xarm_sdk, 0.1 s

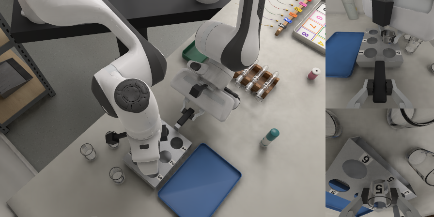R 766 -2 858, 1 9 -100, -100 8 0, 35. L 694 127 860, 57 -67 -47, -76 -65 0, 20. Camera 1028 -18 1589, -44 9 -89, 17 99 1
right.set_servo_cartesian([766.3, -2.5, 857.9, -180.0, 5.3, -94.6])
right.set_gripper_position(376)
left.set_servo_cartesian([694.1, 127.0, 860.5, 180.0, -61.9, -49.7])
left.set_gripper_position(211)

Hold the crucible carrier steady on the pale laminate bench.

right.set_servo_cartesian([766.3, -2.4, 855.5, -180.0, 5.2, -94.6])
right.set_gripper_position(291)
left.set_servo_cartesian([694.3, 127.0, 860.5, 179.9, -61.9, -49.5])
left.set_gripper_position(0)
